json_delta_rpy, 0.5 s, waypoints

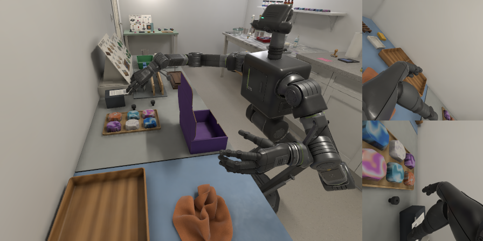R 671 -300 126, 50 -37 -79, 68 73 9, 96, tips 15 -12 123, 24 105 124, 6 106 125, -10 40 66, -21 39 59. L 440 417 248, 60 -79 -6, -79 -61 2, 96, tips 15 12 123, 21 -106 124, 4 -106 125, -13 -107 122, -28 -104 102. Base. Camera 692 781 590, -22 -81 -54, -97 26 1

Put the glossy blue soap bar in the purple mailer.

{"right": {"position": {"x": -23.0, "y": 25.2, "z": 2.3}, "rotation": {"roll": 6.3, "pitch": 12.9, "yaw": -2.4}, "thumb": {"thumb_x": -0.2, "thumb_y": 0.3, "thumb_z": 0.1}, "middle": {"middle_x": -0.7, "middle_y": 0.0, "middle_z": 0.0}, "ring": {"ring_x": -0.1, "ring_y": 0.0, "ring_z": -0.1}, "little": {"little_x": 0.3, "little_y": -0.7, "little_z": 0.5}}, "left": {"position": {"x": -0.1, "y": -0.1, "z": -0.2}}}
